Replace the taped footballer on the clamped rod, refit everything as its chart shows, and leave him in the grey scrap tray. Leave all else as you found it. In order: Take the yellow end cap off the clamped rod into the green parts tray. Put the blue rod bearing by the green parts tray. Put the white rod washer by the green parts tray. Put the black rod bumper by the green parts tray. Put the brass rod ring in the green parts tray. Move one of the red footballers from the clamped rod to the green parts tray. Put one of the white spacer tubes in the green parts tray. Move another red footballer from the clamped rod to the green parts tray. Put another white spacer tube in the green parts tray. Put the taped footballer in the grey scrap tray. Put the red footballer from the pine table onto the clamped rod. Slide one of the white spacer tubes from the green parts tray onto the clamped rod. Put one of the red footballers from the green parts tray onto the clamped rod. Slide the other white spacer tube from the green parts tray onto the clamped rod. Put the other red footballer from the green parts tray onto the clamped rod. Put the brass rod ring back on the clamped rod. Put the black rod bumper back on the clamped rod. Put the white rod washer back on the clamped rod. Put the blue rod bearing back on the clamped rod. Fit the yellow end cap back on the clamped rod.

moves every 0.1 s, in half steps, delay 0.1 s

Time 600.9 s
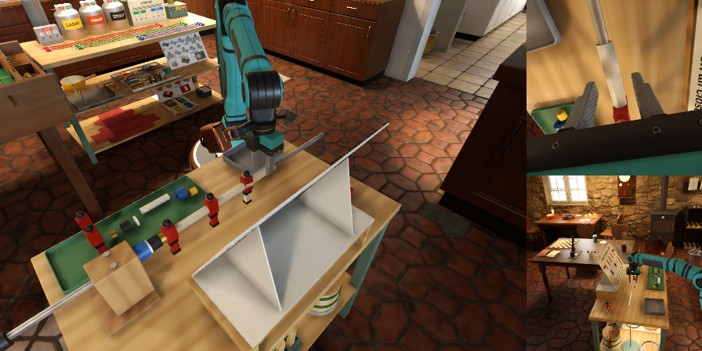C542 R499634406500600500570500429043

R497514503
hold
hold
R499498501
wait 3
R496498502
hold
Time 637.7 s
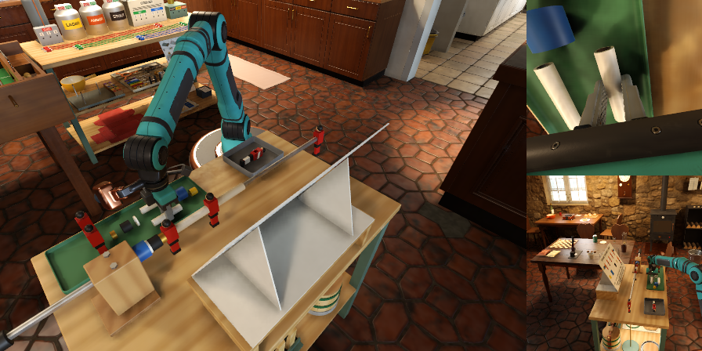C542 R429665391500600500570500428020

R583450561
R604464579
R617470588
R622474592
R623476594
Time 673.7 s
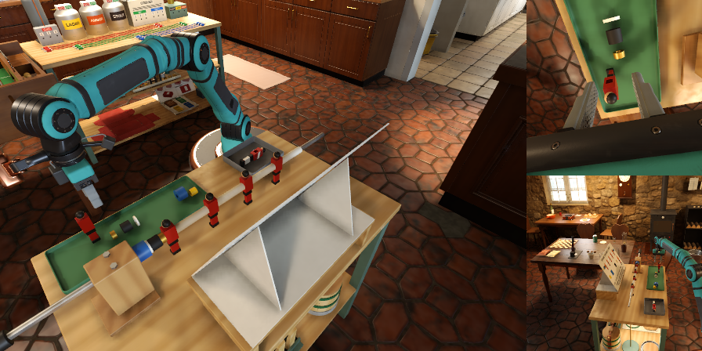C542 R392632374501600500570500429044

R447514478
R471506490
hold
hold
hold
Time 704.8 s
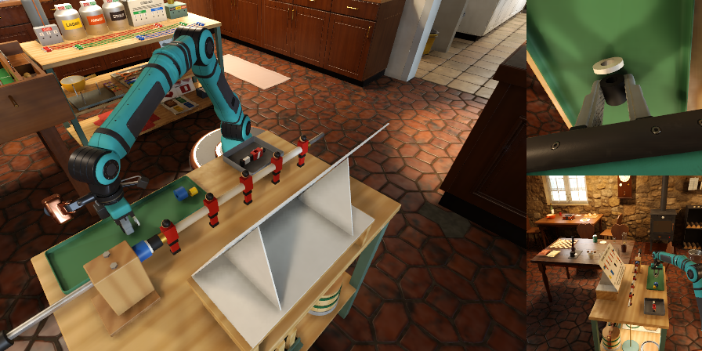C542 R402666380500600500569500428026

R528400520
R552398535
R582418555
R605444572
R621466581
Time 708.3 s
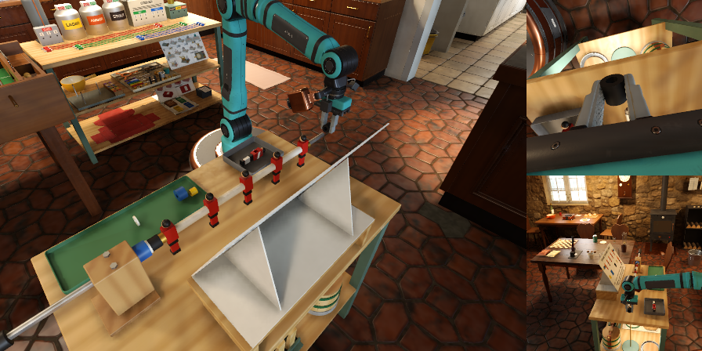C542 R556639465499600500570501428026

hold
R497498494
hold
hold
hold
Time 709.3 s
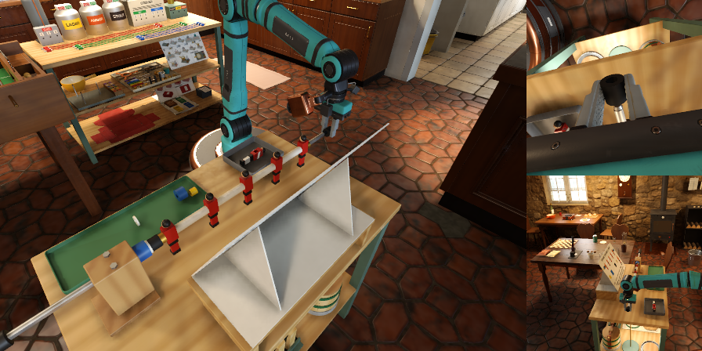C542 R555640461500600500570500428026

R496496502
hold
hold
hold
R497498500
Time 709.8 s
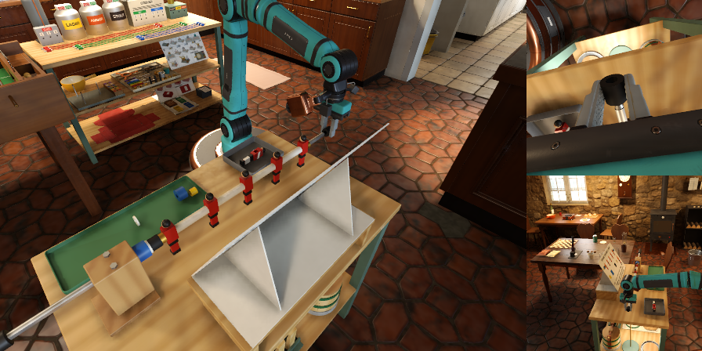C542 R555640461500600500570500428026

R490496493
R480496484
R468496473
R456496462
R446498449
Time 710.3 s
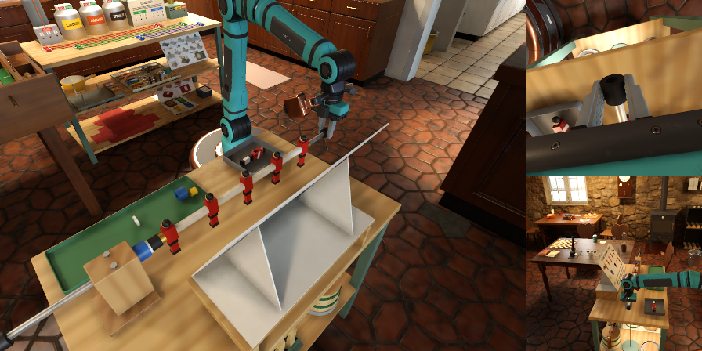C542 R552640459500600500570500428026

R437498441
R439496442
R445496451
R456496462
R467498471
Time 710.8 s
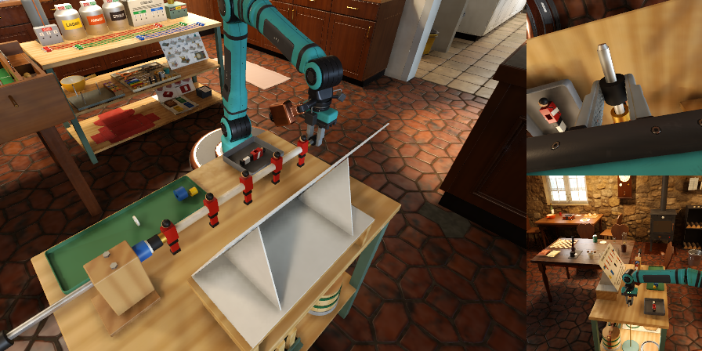C542 R541640448500600500570500428027

R480498484
R488498492499500501505
hold
hold
R497496500
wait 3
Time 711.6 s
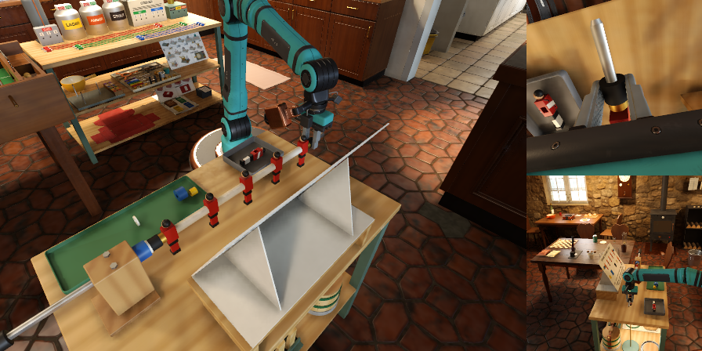C542 R538640445500600500570500428027

R499498501
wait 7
R499498501500500500527
hold
hold
hold
R497488503
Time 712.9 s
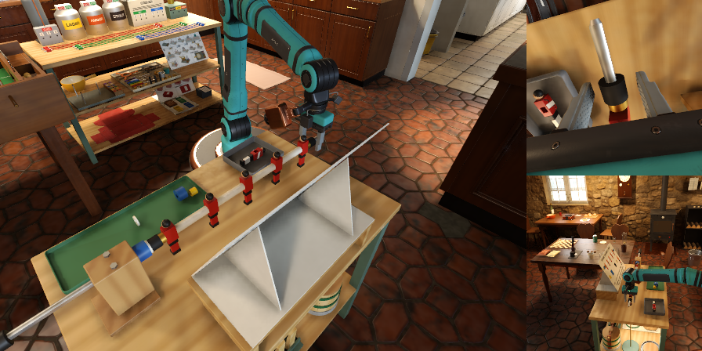C542 R538640445499600500570500428054

R496458502
R493426499
R481404493499500499500
R461402486
R428424471
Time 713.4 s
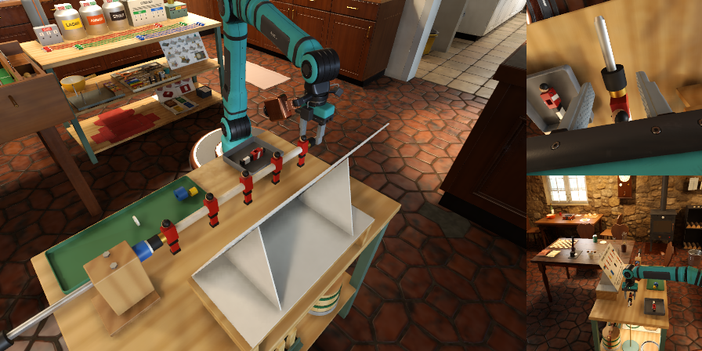C542 R537632444500600500570500428054

R400450455
R377474444
R367486440
R361492441
R361492441
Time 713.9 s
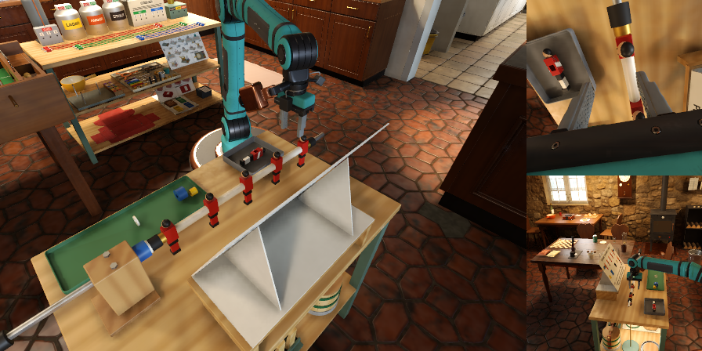C542 R519622436500600500570500428054

R359494439
R359496439
R359502439
R361508438
R362514439
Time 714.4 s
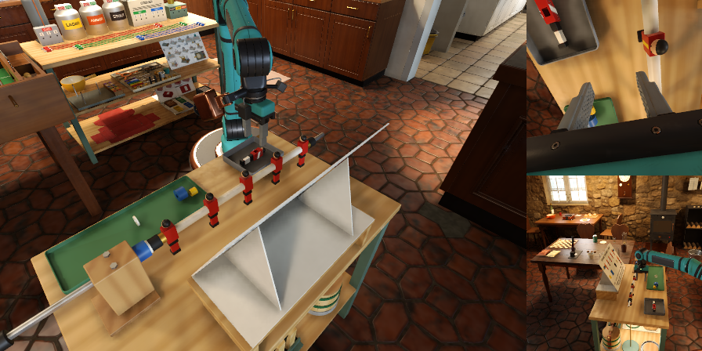C542 R491621423501600500570500428054

R362524439
R364534440
R367542440
R371554442
R372560443
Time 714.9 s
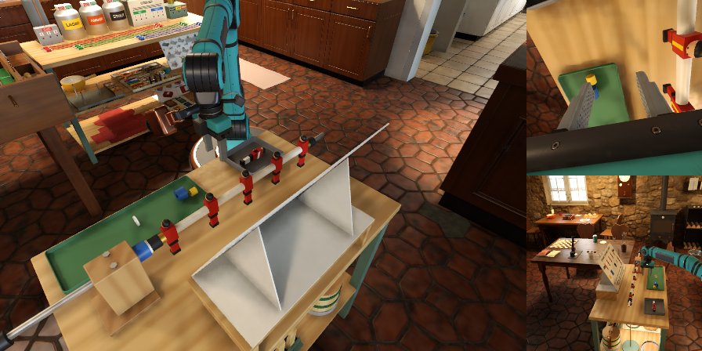C542 R464626411501600500570499428054

R374564444
R375566446
R377566444
R377568444
R378566446
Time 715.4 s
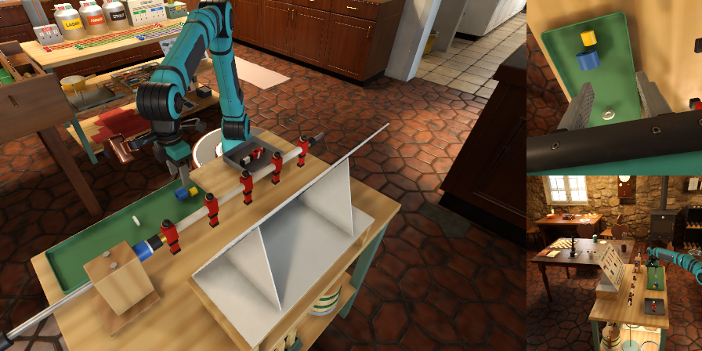C542 R439638400501600500570500428054

R382564447
R391558452
R407550459
R427540467
R447528478
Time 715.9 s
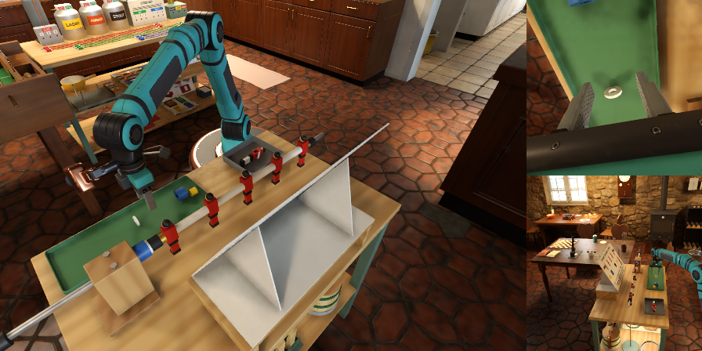C542 R416651389501600500570500428054

R470516488
R486504495
hold
hold
hold
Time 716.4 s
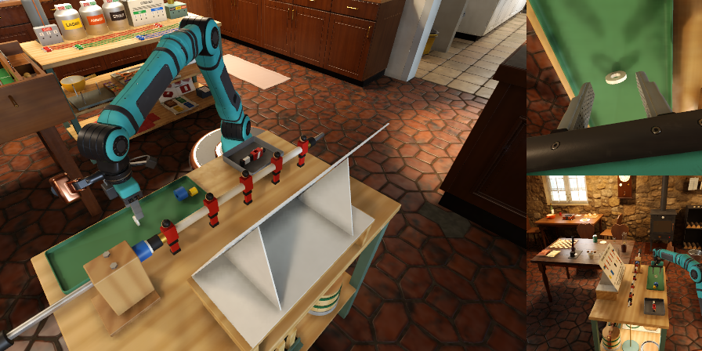C542 R409655386500600500570500428054

hold
hold
R504498501
hold
hold
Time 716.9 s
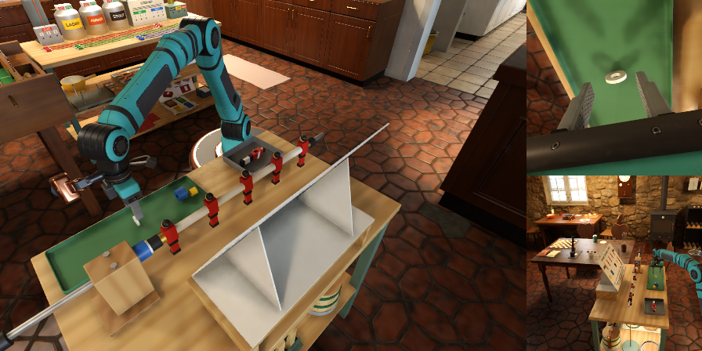C542 R409655386500600500570500428054

R503496503
R503496503
hold
hold
hold
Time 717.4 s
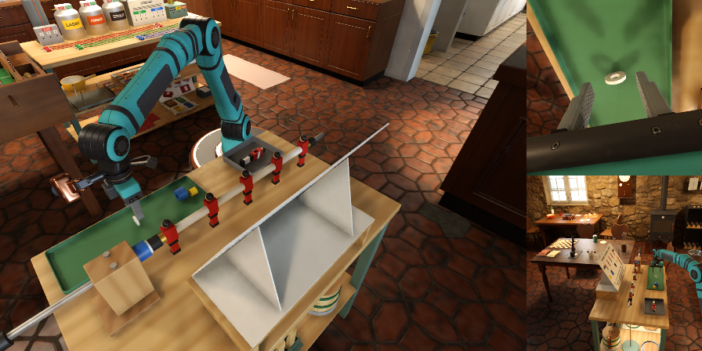C542 R409655386500600500570500428054

R501516501
R501532501
R501548501
R501550501
R503544503
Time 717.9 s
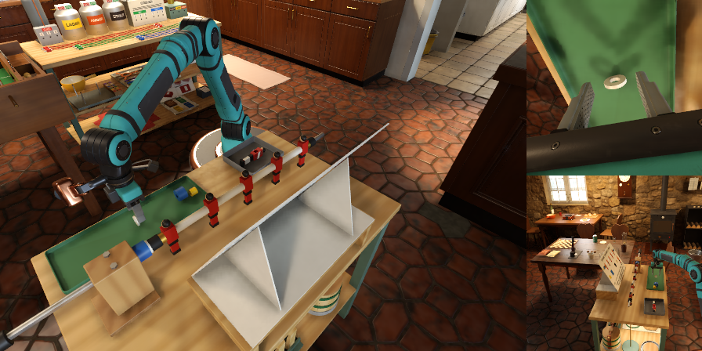C542 R409659386500600500570500428054

R501532501500502500500
R501518501
hold
hold
hold
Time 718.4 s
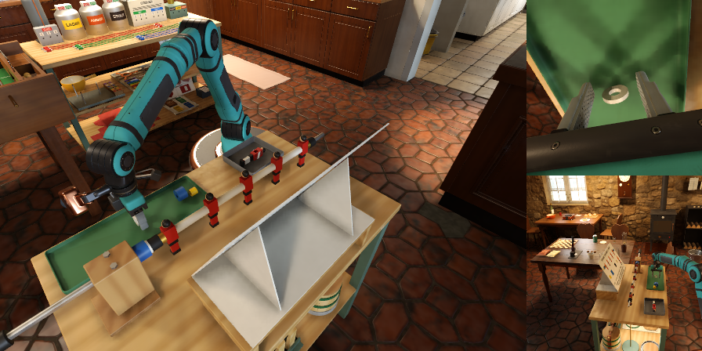C542 R409666386500600500569500428054

hold
hold
hold
hold
R501498501500500500463
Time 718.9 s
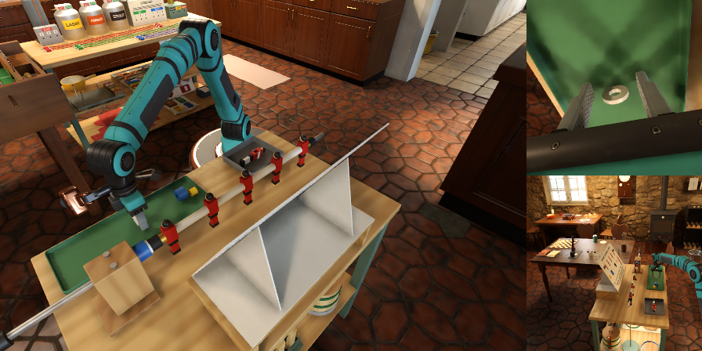C542 R409666386500600500569500428054

hold
hold
hold
R503492503
R506468505
